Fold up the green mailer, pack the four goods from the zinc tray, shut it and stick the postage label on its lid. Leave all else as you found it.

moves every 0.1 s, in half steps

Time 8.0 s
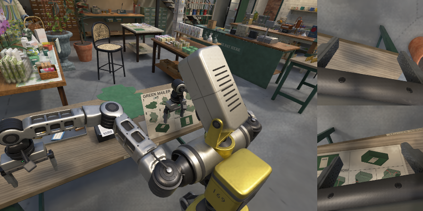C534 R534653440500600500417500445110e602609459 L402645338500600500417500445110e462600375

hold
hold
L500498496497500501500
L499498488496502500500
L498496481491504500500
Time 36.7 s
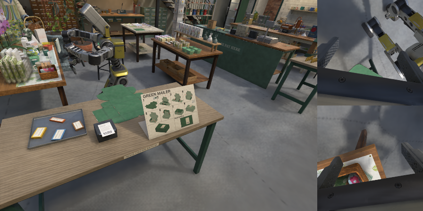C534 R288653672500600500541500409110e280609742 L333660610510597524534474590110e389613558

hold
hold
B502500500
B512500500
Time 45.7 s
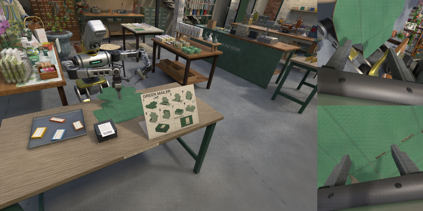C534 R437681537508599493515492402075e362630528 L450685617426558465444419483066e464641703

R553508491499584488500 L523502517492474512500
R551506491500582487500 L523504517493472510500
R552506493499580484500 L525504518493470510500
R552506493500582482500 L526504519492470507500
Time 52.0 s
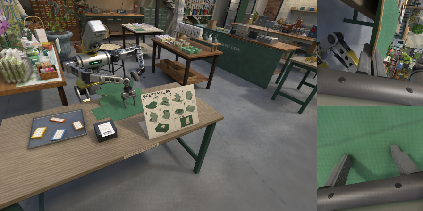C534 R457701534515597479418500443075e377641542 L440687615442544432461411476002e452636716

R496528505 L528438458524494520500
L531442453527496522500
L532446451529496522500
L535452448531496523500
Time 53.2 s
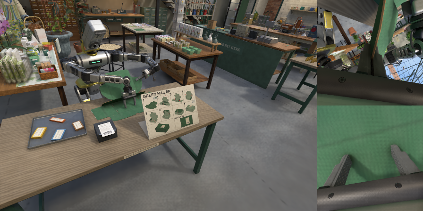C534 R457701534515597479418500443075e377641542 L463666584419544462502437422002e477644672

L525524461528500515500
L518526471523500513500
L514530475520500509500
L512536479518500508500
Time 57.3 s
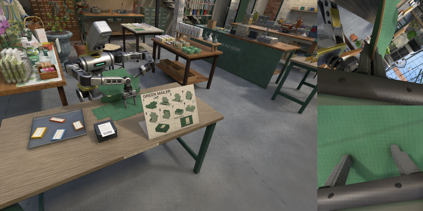C534 R458701535515597479419500442075e384638518 L455664595424547456495428431002e477642688

R493528497 L499506493
hold
hold
R493528497 L496504494504500502500
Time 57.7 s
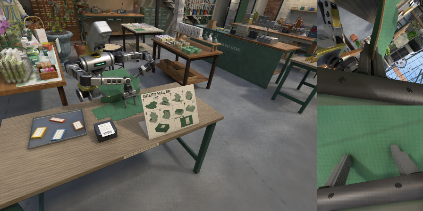C534 R458701535515597479419500442075e383638518 L455664595424547456495428431002e477642688

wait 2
L497506496
hold
R501502498500500500500 L502500496500500500540
L502500496500500500540
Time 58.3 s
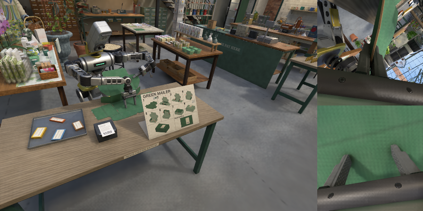C534 R458701534515597479419500441075e383638518 L456664594424547455496428431020e477643688

L501500498502500501540
L499500502502500501540
hold
L500502500
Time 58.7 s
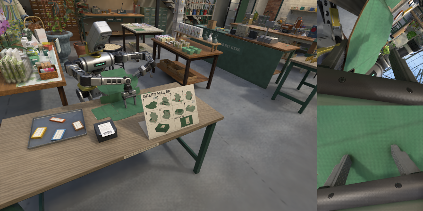C534 R458701534515597479419500441075e383638518 L456664594424547456496428431075e477643688

L505502504
L531500537497500496500
L560498566495502491500
L567496556498506481500
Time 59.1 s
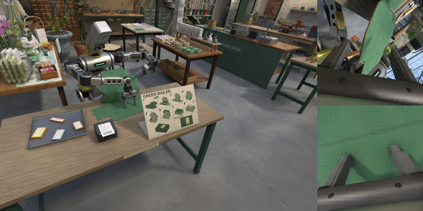C534 R457701534515597479419500442075e383638518 L464664603426550455492427432075e475641692

R501504498 L561494522505512471500
R503504495502498501500 L552490469517524455500
R503504493502500501500 L545488426526532439500
R502504486504510502500 L530490403527532433500e553468348
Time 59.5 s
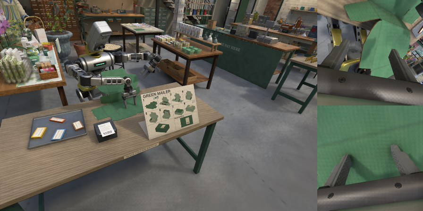C534 R458701534514597480419500442075e383638518 L475662595443578476456445429075e482640678

R499500479506522501500 L512498404524528439500
R494494466509544500500 L480516407522524448500
R490486456511564501500 L448532407518520457500
R490480451513576501500 L430542408513518462500
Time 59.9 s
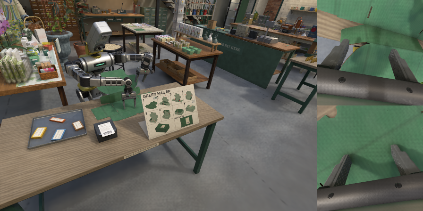C534 R456699526506598484403502476075e383639518 L469666575472596497429477433075e487634649

R491480449514580502500 L427546411512516466500
R491484449514580502500 L430552419512514470500
R491488449514580502500 L440558430510512474500
R490498451514580502500 L463580456506508483500
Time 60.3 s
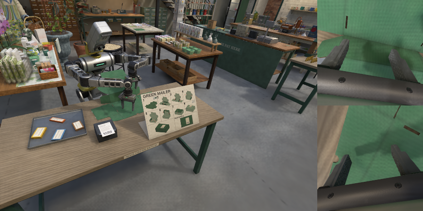C534 R454696515498600494407500536075e383639518 L455678559493600507420499440075e482632625

R490508451514580502500 L484600482502504492500
R493514453512578503500 L497610496
R495512458512572503500 L500604500
R497508474508544502500 L500578500
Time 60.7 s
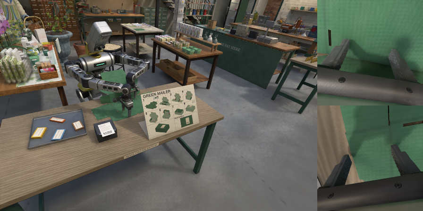C534 R452698505495600506439493579075e385641520 L454700558495600507420501440075e481642622

L500548500
L500524500
hold
L499524502
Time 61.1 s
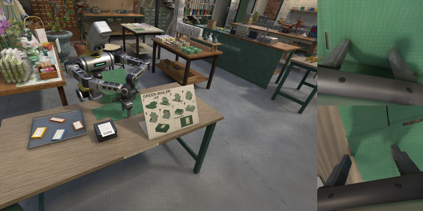C534 R452698505496600506441493580075e385641520 L454701558496600506420500440075e481644622

R501504498500500500500
R501502498
hold
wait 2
R504502497
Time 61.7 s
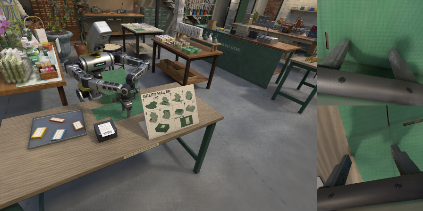C534 R452698505496600506441493580075e385641520 L454701558496600506420500440075e481644622

hold
R504504497
hold
hold
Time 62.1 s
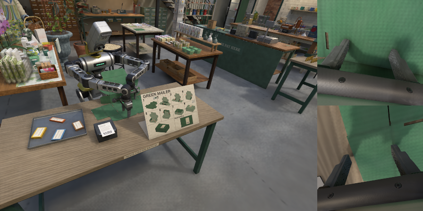C534 R452698505496600506441493580075e385642520 L454701558496600506420500440075e481644622

hold
R501510498500500500500
R503518499498502499500
R504524497
R502522496498500499500
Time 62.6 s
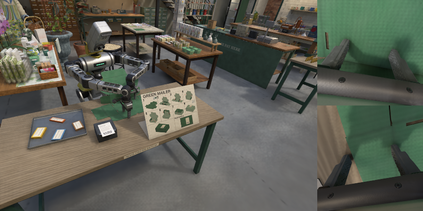C534 R453701505497600505441494581075e385643520 L454701558496600506420500440075e481644622

R497514501498500499500
R494510508
R490508511
R489506515
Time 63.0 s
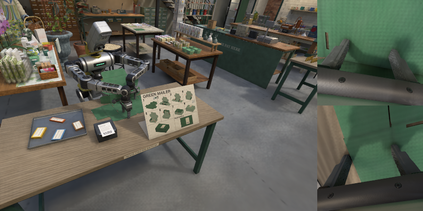C534 R452702506498600503441496581075e383643518 L454701558496600506420500440075e481644622

R493498510
R494490508
R497480507505500503500
R498474510506500505500
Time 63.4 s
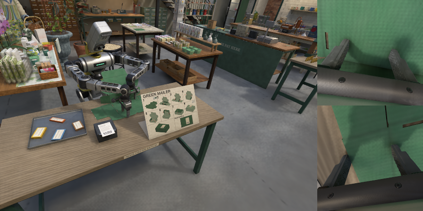C534 R451699506498600503442496581076e381642517 L454701558496600506419500441075e481644622

R497468512
R492462516504498502500
R487460523
R483462527504496502500
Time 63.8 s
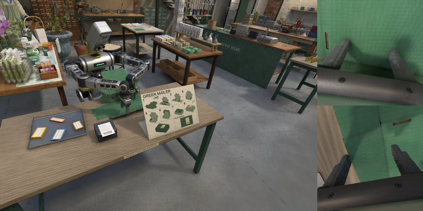C534 R449692508497600504442495581076e380638515 L454701558496600506419500441075e481644622

R478468534504490502500 L502524501
R471476537504484502500
R465484546505480503500
R461494550507478503500
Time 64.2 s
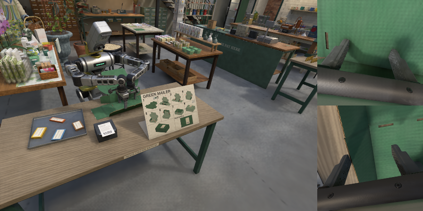C534 R444684514498600503435497576076e374634511 L454701558496600506419500441075e481644622

R457506555507476503500
R458518553506476505500
R470524535507484508500
R488526516
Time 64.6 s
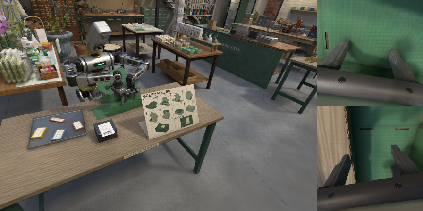C534 R437682523499600503426498567075e367634508 L454701558496600506419500441075e481644622

hold
hold
hold
R488534516
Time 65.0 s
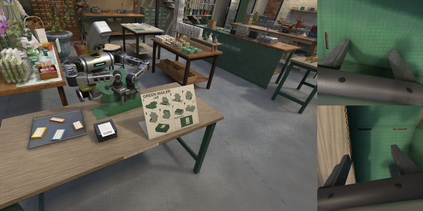C534 R436682524499600503426497567075e367634508 L454701558496600506419500441075e481644622

R478542529506496507500
R473552534
R478560529
R485562517
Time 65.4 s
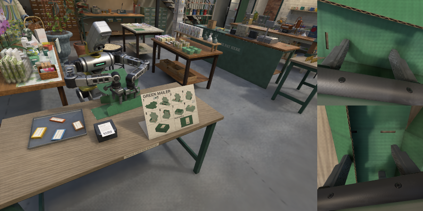C534 R431689531498600504425495565075e364636506 L454701558496600506419500441075e481644622

R490552511505498504500
R490544511
R490550511
R490558511
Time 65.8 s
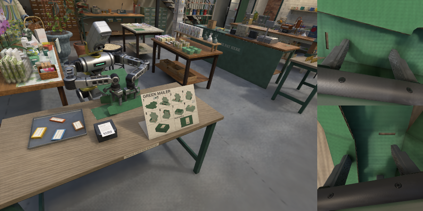C534 R430692532501600503424499566075e363639505 L454701558496600506419500441075e481644622

R490564511
R491560509507496512500
R492556507
R504504495502500501500 L504506495502500501500
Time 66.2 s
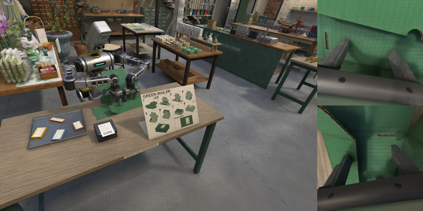C534 R430694533503600502424501565075e362640505 L454701558496600506419500441075e481644622

R507500494
L504506497
hold
R499506502502500505500
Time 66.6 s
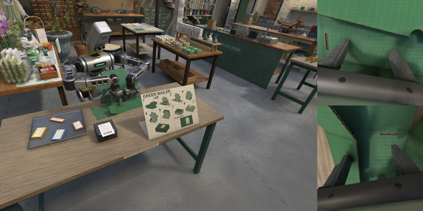C534 R431693532504600502425502566075e362639505 L454701557496600506419500441075e481644622

R496510503502500505500 L502508501
R492518507505500509500 L502512501
R489526510507498512500 L502518501
R485532513508498517500 L502524501
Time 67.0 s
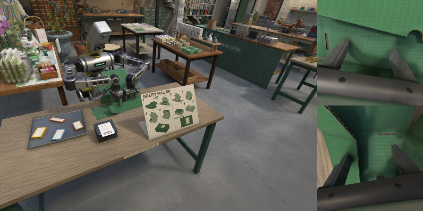C534 R431694532501600503425498566076e363640505 L454701557496600505419500441075e481644622

R482536514508498517500 L502528501
hold
R489522506
R499492493
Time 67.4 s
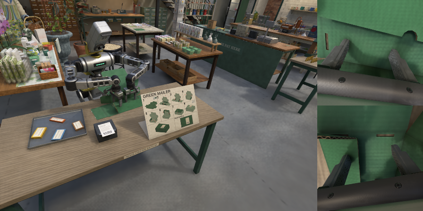C534 R430695533497600505425495566076e364641505 L454701557496600505419500441075e481644622

R508470479
R519460469
R527464462502502505500
R533470458501508503500
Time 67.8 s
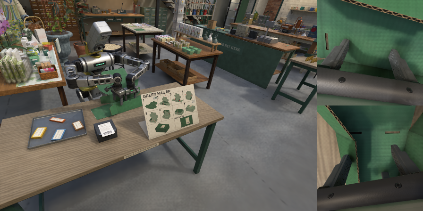C534 R434687526494600506426492566075e366637507 L454701557496600505419500441075e481644622

R539478454501512503500
R542484453499516502500
R537482460499516502500
R524466472499510502500
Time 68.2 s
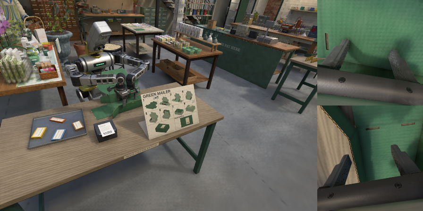C534 R441682518493600507434490574075e373634511 L454701557496600505419500441075e481644622

R513462486
R505478494
hold
hold
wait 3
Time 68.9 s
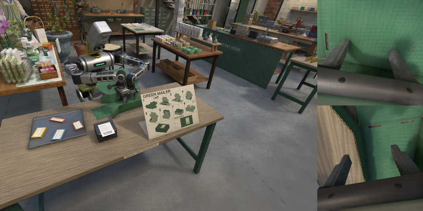C534 R442678517494600506434491574075e374632512 L454701557496600505419500441075e481644622

hold
R502504496
hold
R504504497
hold
R503502495501500498460
R503500461504494486460
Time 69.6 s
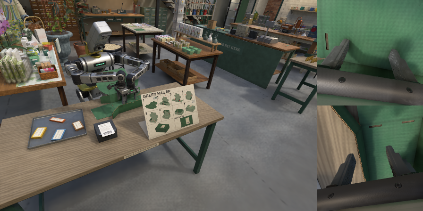C534 R442678516495600507433492574042e374632512 L454701557496600505419500441075e481644622

R503498418508488473460
R503500395510486465465
R503504400510486465500
R502532430507490475500
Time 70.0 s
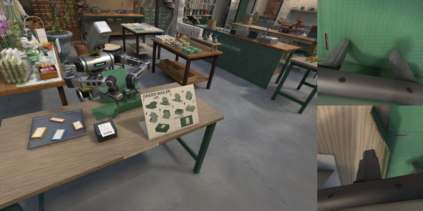C534 R442678495519597514426504567000e364635506 L454701557496600505419500441075e481644622

R501570465503496488500
R501590489
R494590499
R467564504
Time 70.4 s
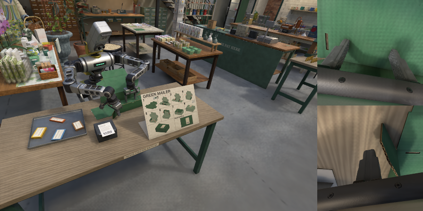C534 R441695494521597515425506566000e361644504 L454701557496600505419500441075e481644622

R436532510
R426510527501500498500
R433506548
R458500566
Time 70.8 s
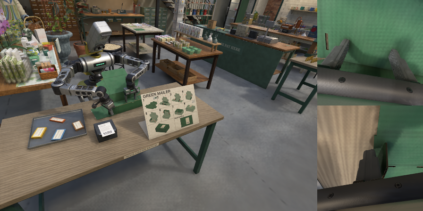C534 R426697501522596515425507566000e344646500 L454701557496600505419500441075e481644622

R483496578
R513496581498500499500
R536498574495500497500
R559502558485500491500
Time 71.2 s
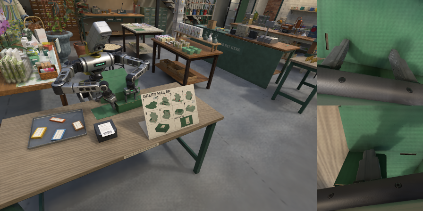C534 R430696518524596511426511566000e344646500 L454701557496600505419500441075e481644622

R576504536475500482500
R577504514475498482500
R567504494482498487500e545494512
R544506487489500490500
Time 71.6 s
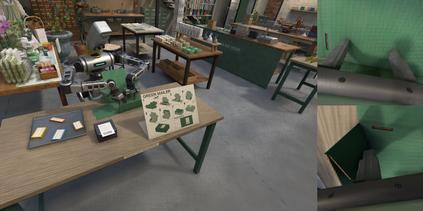C534 R444697520535594495428530562000e355645503 L454701557496600505419500441075e481644622

R517504492497500496500
R475502502510500507500
R436498505522500515500
R417498494526500519500
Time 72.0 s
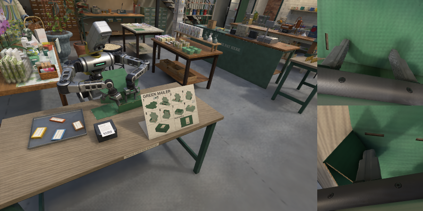C534 R436696521530595504426520565000e352645502 L454701557496600505419500441075e481644622

R414500480526500519500
R413500475523500507500
R406498480520500494500
R403498499518500491500
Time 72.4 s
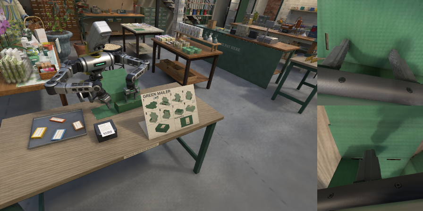C534 R416695517528594519426509567000e333646499 L454701557496600505419500441075e481644622

R404498521516500494500
R405500542518500500500
R408502556520498505500
R415504568522500506500
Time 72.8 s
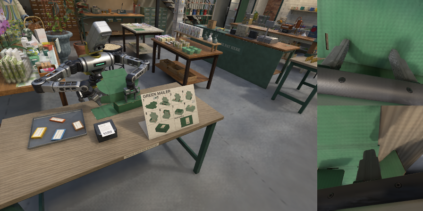C534 R396695527529591531426501567000e311647503 L454701557496600505419500441075e481644622

R422508576527502504500
R438510581532502502500
R457510583534504498500
R496508571527504495500
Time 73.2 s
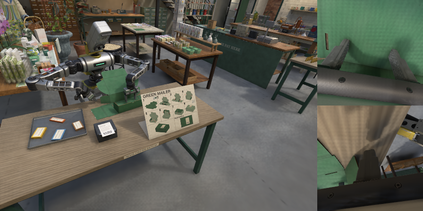C534 R384696545531582549428486568000e297646509 L454701557496600505419500441075e481644622

R535508552517504492500e526510488
R553506518505502494500
R551504484496500494500
R544504454486498493500
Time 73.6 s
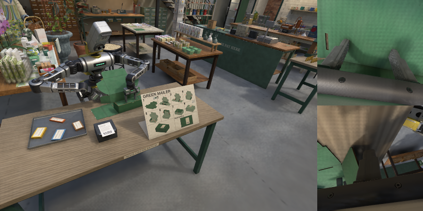C534 R394697547535579550428489568000e304648506 L454701557496600505419500441075e481644622

R539504435476498495500
R541502431464496505500
R548500436456496513500
R561496449458498518500
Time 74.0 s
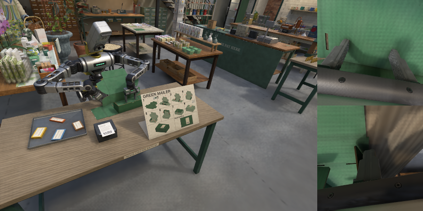C534 R403697533530591528426504567000e314648502 L454701557496600505419500441075e481644622

R573494466464500521500
R582496490481500518500e624480490
R583496510499500513500e610488501
R573500532516500514500
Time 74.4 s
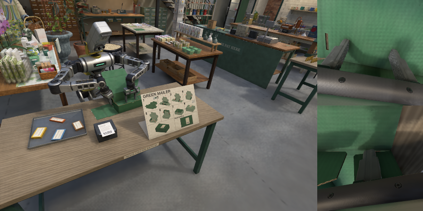C534 R420696533518596519425501566000e339645499 L454701557496600505419500441075e481645622

R560504555527500517500
R538508564525500516500
R519506559518500513500
R506506540512500508500
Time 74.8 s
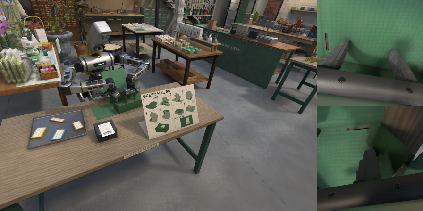C534 R427697545507594534426482565000e354648502 L454701557496600505419500441075e481644622

R503504512504500502500
R495500469490500493500
R486496431479500484500
R468496417474500481500
